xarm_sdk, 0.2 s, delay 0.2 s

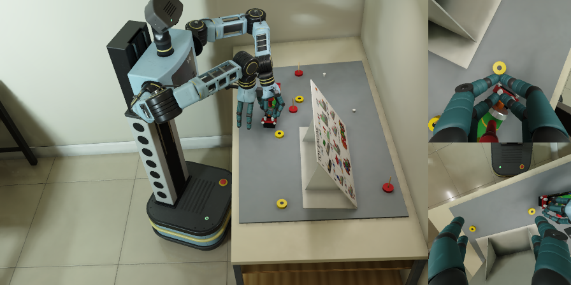R 435 -131 1074, 0 0 -100, 0 100 0, 112, tips 19 -66 131, 19 66 131, -19 66 131, -19 -66 131. L 458 79 882, 25 -27 -93, -75 -66 -1, 0, tips 19 7 130, 19 -8 131, -19 -7 130, -19 8 130. Base. Camera 890 -1253 2213, -34 60 -72, 92 36 -13
right.set_servo_cartesian([434.8, -130.6, 1074.4, -180.0, -0.2, -180.0])
right.set_gripper_position(850)
right.move_thumb(18.6, -65.9, 131.2)
right.move_index(18.6, 65.7, 131.2)
right.move_middle(-18.6, 65.7, 131.2)
right.move_ring(-18.6, -65.7, 131.2)
left.set_servo_cartesian([457.8, 79.2, 881.8, -179.5, -21.8, -48.8])
left.set_gripper_position(0)
left.move_thumb(18.6, 7.3, 130.3)
left.move_index(18.6, -7.6, 130.5)
left.move_middle(-18.6, -7.3, 130.3)
left.move_ring(-18.6, 7.8, 129.6)
base.move(0.0, 0.0, 0.0)

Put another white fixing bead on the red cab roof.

right.set_servo_cartesian([433.2, -130.5, 1075.0, -180.0, -0.2, -180.0])
left.set_servo_cartesian([514.3, 129.5, 905.7, -179.7, -33.4, -34.8])
left.set_gripper_position(226)
left.move_thumb(18.6, 23.3, 131.4)
left.move_index(18.6, -23.5, 131.5)
left.move_middle(-18.6, -24.2, 131.4)
left.move_ring(-18.6, 24.2, 131.1)
base.move(-0.2, -0.1, 0.0)
